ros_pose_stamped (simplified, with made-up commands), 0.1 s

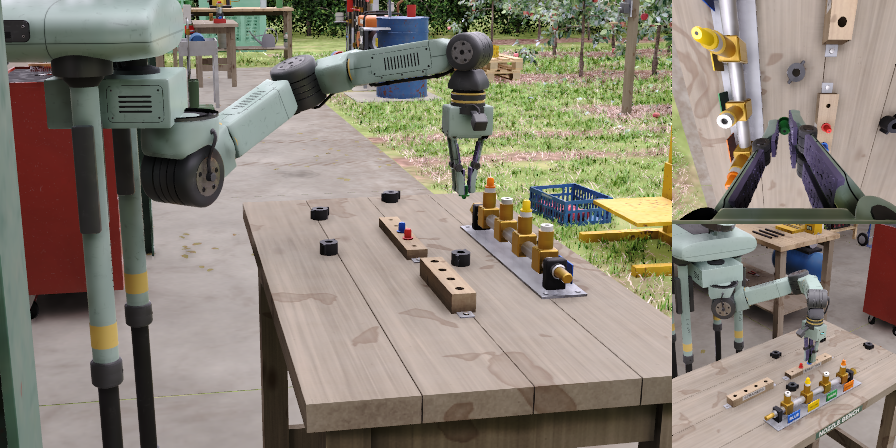R 737 116 137, -1 -1 -100, -99 -15 1, 12. Base. Camera 473 -1619 518, 1 97 -26, 100 -1 -1
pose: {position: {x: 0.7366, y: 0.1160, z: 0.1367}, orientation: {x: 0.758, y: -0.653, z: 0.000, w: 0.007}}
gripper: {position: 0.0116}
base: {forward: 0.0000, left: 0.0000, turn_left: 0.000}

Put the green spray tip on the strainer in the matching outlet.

pose: {position: {x: 0.7872, y: 0.1234, z: 0.1569}, orientation: {x: 0.758, y: -0.652, z: 0.002, w: 0.001}}
gripper: {position: 0.0080}
base: {forward: -0.0002, left: -0.0001, turn_left: 0.000}
